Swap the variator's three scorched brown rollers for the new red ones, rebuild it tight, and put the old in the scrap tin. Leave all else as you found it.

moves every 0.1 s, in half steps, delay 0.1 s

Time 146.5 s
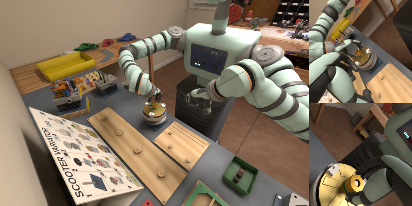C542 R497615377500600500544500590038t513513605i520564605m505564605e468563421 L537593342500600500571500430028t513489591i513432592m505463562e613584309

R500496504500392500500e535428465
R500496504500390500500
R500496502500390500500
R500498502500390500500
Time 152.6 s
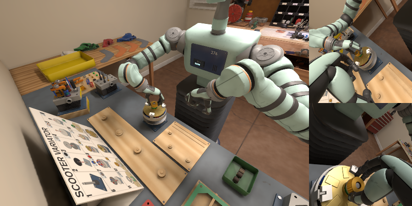C542 R497615378500600501599500511031t510516605i520558604m505560605e463592439 L537593342500600500571500430028t513489591i513432592m505463562e613584309

R500498500498486500500i500502500m500501500
hold
hold
Rt504500501i500499501m501498501
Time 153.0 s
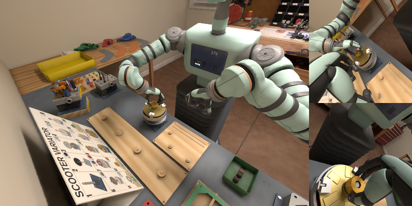C542 R497615378500600500598500521033t509515604i520560605m505562605e463591438 L537593342500600500571500430028t513489591i513432592m505463562e613584309

Ri500497501m501496501
Ri500496500m501496500
Ri500495500m500494500
Ri500497500m500497500
Rt502519496i499492498m499492497
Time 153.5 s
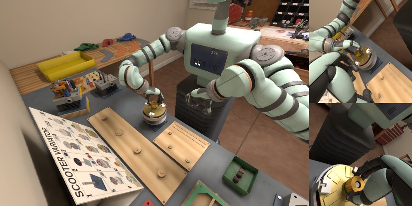C542 R497615378500600500598500521030t512515605i520557606m506557606e463591438 L537593342500600500571500430028t513489591i513432592m505463562e613584309

Rt504537486i497484494m499484492
Rt506547476i497477490m499478488
Rt505544477
Rt504543478m500478489
Ri490485494m502476488
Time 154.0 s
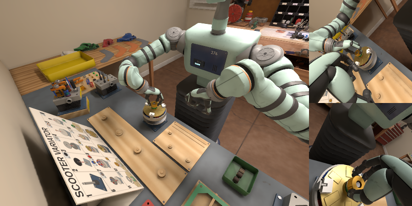C542 R496615378500600500598500521021t513520604i527550603m502557605e463591438 L536593342500600500571500430028t513489591i513432592m505463562e613584309

Rt506544476i490484493m500474487
Ri491482492
Ri494479490
hold
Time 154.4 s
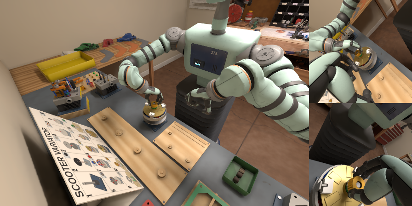C542 R496615378500600500598500521023t512519604i522553605m506558606e463591438 L536592342500600500571500430028t513489591i513432592m505463562e613584309

R504496498500506500500
R502496500498512500500
R502496502498514502500
R502496502500516502500
